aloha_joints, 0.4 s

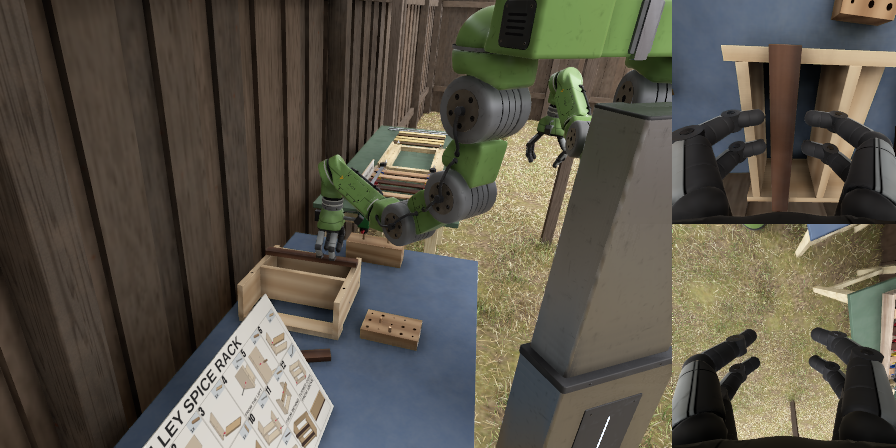R joints 27 27 52 37 120 149 56, 577 -447 344, 6 -1 -100, 80 59 4, 60, tips 19 -38 146, 18 38 147, -18 38 146, -18 -38 147. L joints 15 8 29 64 44 -130 -1, 514 325 131, -6 5 -100, -84 54 7, 39, tips 19 28 130, 18 -27 131, -18 -27 130, -18 28 130. Torso joints 833. Base. Camera -579 695 790, 85 -30 -43, -32 -95 3
[0.255, 0.145, 0.502, 1.118, 0.760, -2.270, -0.025, 0.31, 0.019, 0.028, 0.130, 0.018, -0.027, 0.131, -0.018, -0.027, 0.130, -0.018, 0.028, 0.130, 0.473, 0.476, 0.906, 0.650, 2.095, 2.596, 0.977, 0.48, 0.019, -0.038, 0.146, 0.018, 0.038, 0.147, -0.018, 0.038, 0.146, -0.018, -0.038, 0.147, 0.833, 0.000, 0.000, 0.000]

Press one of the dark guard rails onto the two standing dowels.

[0.257, 0.149, 0.505, 1.112, 0.766, -2.278, -0.022, 0.28, 0.019, 0.024, 0.130, 0.018, -0.024, 0.131, -0.018, -0.024, 0.130, -0.018, 0.025, 0.130, 0.473, 0.475, 0.906, 0.650, 2.095, 2.596, 0.977, 0.48, 0.019, -0.038, 0.146, 0.018, 0.038, 0.147, -0.018, 0.038, 0.146, -0.018, -0.039, 0.147, 0.833, 0.000, 0.000, 0.000]
